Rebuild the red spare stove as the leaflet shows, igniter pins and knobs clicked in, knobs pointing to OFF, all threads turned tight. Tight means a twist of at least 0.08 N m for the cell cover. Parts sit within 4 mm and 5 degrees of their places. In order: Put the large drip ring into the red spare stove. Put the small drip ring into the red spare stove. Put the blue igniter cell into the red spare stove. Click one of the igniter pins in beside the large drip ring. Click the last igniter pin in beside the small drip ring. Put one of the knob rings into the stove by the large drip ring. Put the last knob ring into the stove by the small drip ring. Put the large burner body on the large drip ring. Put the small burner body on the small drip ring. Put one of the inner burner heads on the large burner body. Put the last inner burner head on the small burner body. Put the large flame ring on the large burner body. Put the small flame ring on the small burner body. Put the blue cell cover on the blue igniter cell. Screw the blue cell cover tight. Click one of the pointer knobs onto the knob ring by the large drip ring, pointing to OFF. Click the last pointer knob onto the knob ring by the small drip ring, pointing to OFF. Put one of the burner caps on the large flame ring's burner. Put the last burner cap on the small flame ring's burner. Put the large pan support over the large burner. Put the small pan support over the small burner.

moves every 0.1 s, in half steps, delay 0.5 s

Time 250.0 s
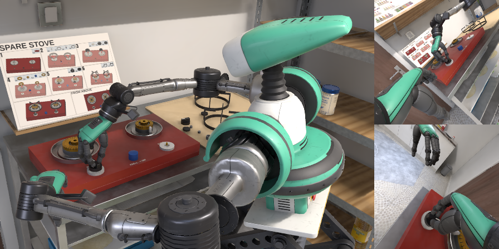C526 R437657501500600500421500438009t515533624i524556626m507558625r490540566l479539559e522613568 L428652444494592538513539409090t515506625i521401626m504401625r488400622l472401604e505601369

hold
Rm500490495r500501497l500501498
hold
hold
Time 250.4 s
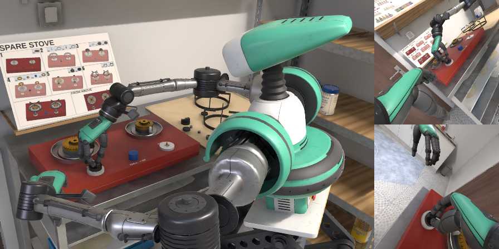C526 R437657501500600500422500438007t515535624i524556625m506558625r490540562l479539555e522613568 L428652444494592538513539409090t515506625i521401626m504401625r488400622l472401604e505601369

R501502502499508498500r499501499l500501499
R501504502499514498500
R500506500499510498500
R500508500r500502499l500501499
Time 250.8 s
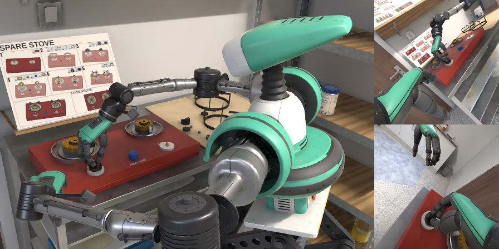C526 R437657501500600500422500437007t515535624i525555625m506557625r491540559l479540553e522613568 L428652444494592538513539409090t515506625i521401626m504401625r488400622l472401604e505601369

R500512500
R500516500
R501518502
R501522502e501500502
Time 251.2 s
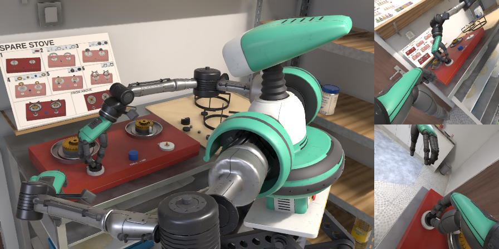C526 R437657501501600499419500441007t515535624i525555625m506557625r490541557l478541552e522613568 L428652444494592538513539409090t515506625i521401626m504401625r488400622l472401604e505601369

R501524502e501502502
R501526502
R501526502
hold
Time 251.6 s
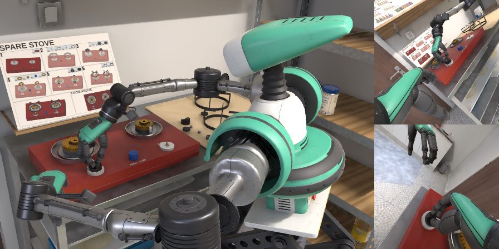C526 R437657501501600499418500443006t515535624i525555625m506557624r490543556l478542551e522613568 L428652444494592538513539409090t515506625i521401626m504401625r488400622l472401604e505601369

hold
R501518502
R501510502
R501502502
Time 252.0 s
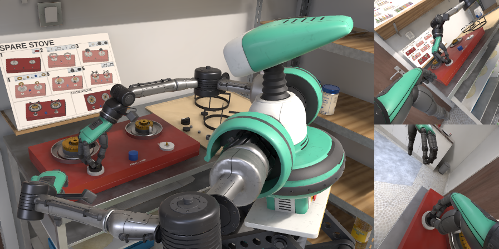C526 R437658501500600499418499443006t515535624i524555625m506557624r490543556l478542551e522612568 L428652444494592539513539409090t515506625i521401626m504401625r488400622l472401604e505602369

R501496502
R500496500
hold
hold
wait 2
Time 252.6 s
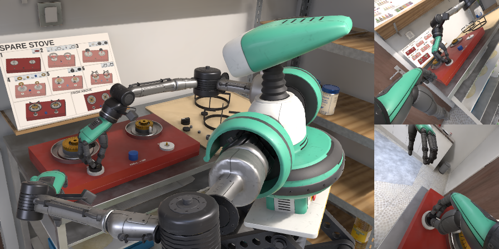C526 R437657501501600499418500443007t515535624i525555625m506557624r490543556l478542551e522612568 L428652444494592538513539409090t515506625i521401626m504401625r488400622l472401604e505602369

hold
R501496502
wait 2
Rt501512497i498494498m500495498
Rt500501500i499500500m500499500
Rt500499500i500501500m500501500
Rt500499500i500501500m500502500
Rt500498499i500502499m500502499
Rt500498499i500502499m500502499
Rt500494500i500509500m500506500r500498504l500498503
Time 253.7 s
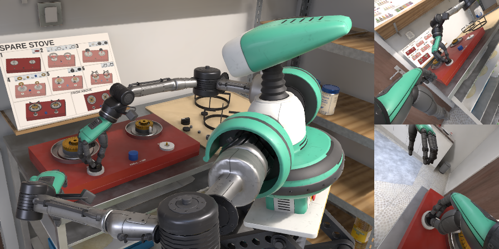C526 R437657501501600499418501443007t515535624i525556626m506558625r490543556l478542551e522612568 L428652444494592539513539409090t515506625i521401626m504401625r488400622l472401604e505602369

R502500499t500495500i500508500r500499503l500499503
Rr500498507l500499503
Rt500499500l501498504
R503488501500498500500m500501500r500500504
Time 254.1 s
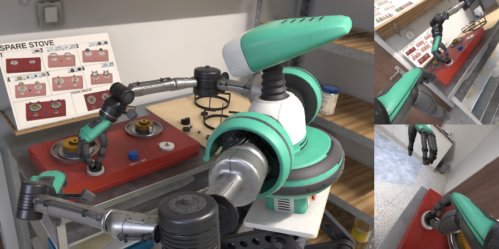C526 R437657501501600499418500443012t515532624i524558626m506560625r490543556l478542551e522612568 L428652444494592538513539409090t515506625i521401626m504401625r488400622l472401604e505602369

R504468505500494500500r500500502l501499503
R514456523501488502500i499500500r500500502
R529458549500482500500l500500502
R542470572500476500500r500500501e538498557
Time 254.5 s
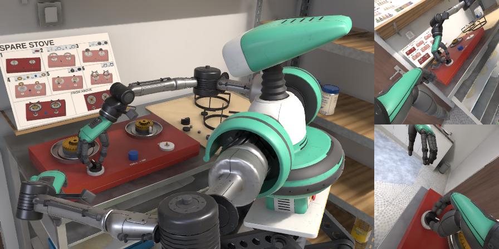C526 R437657501501600499418501443024t515527624i524566625m506566625r490541560l478541554e522612568 L428652444494592538513539409090t515506625i521401626m504401625r488400622l472401604e505602369

R550484584500472500500e547504564
R554494589500470500500e553512562
R554500591499470498500
R552500592499470498500
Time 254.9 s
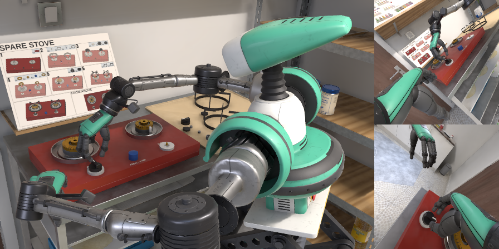C526 R438651503501600499421500439025t515527624i524567625m507567625r490541565l479539558e523610571 L428652444494592539513539409090t515506625i521401626m504401625r488400622l472401604e505602369

R554502591501470497500
R554502591502470499500
R555502593500470500500e550504534
R553502594499470498500e546500529
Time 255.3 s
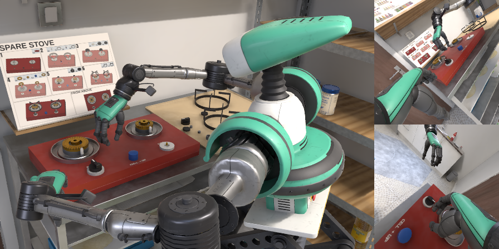C526 R449647521500600500434500424025t515527624i523567625m507567625r490541566l478539559e533611584 L428652444494592539513539409090t515506625i521401626m504401625r488400622l472401604e505602369

R552502592501470497500e542502524
R554504591501470497500e539504521
R555502593499470498500e537500517
R555500593500470500500
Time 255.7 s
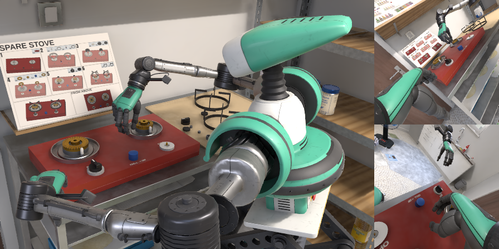C526 R460647540500600500453500412025t515527624i523567625m507567625r490541566l478539559e544615594 L428652444494592539513539409090t515506625i521401626m504401625r488400622l472401604e505602369

R555500593502470499500
R555504593501470497500
R552502592501470497500
R552504592501470497500e513490506
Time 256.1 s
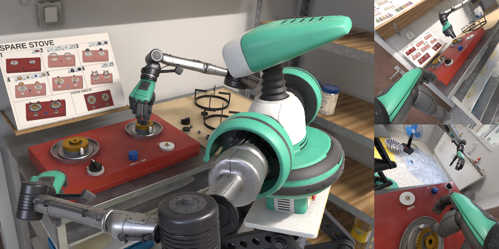C526 R472647561500600500474500403025t515527624i523567625m506567625r490541566l478539559e554615600 L428652444494592538513539409090t515506625i521401626m504401625r488400622l472401604e505602369

R555508593502470499500e513488506
R554512591502470499500e512492504
R554520591501470497500e505490502
R549532587501470497500e503478501
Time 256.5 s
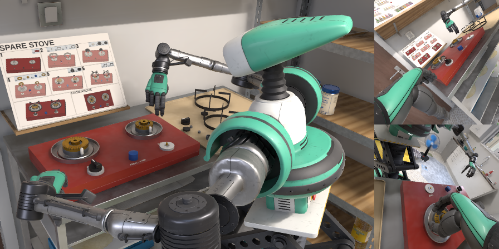C526 R484647581499600500496500400025t515527624i523567625m506567625r490541566l478539559e561615602 L428652444494592539513539409090t515506625i521401626m504401625r488400622l472401604e505601369

R545544582502472499500e501470502
R538552567502474499500e495482498
R526558544502476499500e488502496
R515554525502482499500e488512496
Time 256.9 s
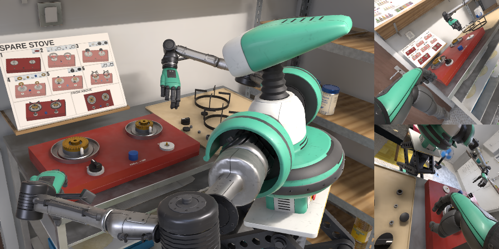C526 R495649601499600500518500402025t515527624i523567625m506567625r490541566l478539559e565614604 L428652444494592538513539409090t515506625i521401626m504401625r488400622l472401604e505601369

R506546511e493514498
R501528504502496499500
hold
R500500500
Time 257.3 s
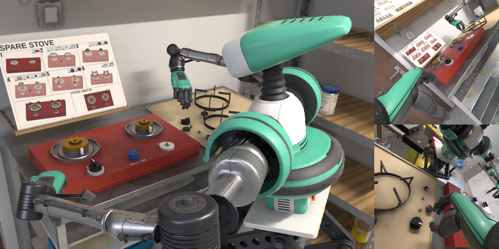C526 R505658618500600499539499408025t515527624i523567625m506567625r490541566l478539559e565609604 L428652444494592538513539409090t515506625i521401626m504401625r488400622l472401604e505602369

hold
hold
hold
hold
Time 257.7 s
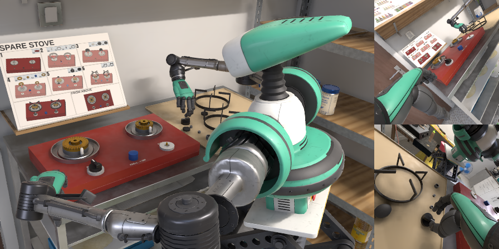C526 R507668622500600500547500412025t515527624i523567625m506567625r490541566l478539559e563612603 L428652444494592538513539409090t515506625i521401626m504401625r488400622l472401604e505602369

R499500498
hold
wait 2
R504514501498498501500
R507526502498494501500
